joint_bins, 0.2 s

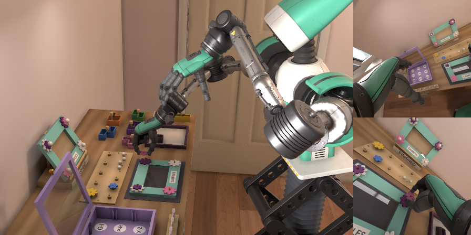R joints 63 58 -74 119 31 -75 77, 502 -193 859, 4 0 -100, 98 -19 4, 10, tips 15 30 124, 15 65 125, 7 45 63, -10 43 56, -22 42 51. L joints 110 49 -63 122 81 -105 68, 419 124 1188, 0 0 -100, -100 0 0, 96, tips 15 12 123, 21 -106 124, 4 -106 125, -13 -107 122, -28 -104 102. Torso joints 252. Camera 616 1190 1617, -15 -90 -41, -99 15 2

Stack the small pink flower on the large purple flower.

124 131 127 129 123 130 134 0 128 127 128 128 129 128 128 128 128 128 128 128 128 128 128 128 128 128 128 128 128 128 255 128 128 128 128 128 128 128 128 128 128 128 128 128 128 128 128
